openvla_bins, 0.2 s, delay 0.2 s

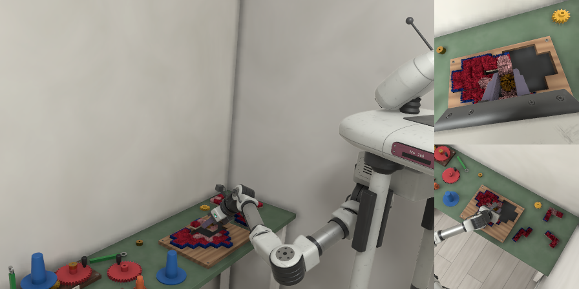R -34 308 1593, -58 57 59, 60 -20 78, 29. Base. Camera 814, 6 -96 -29

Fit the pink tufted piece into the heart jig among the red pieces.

128 129 128 128 129 128 57 128 128 128
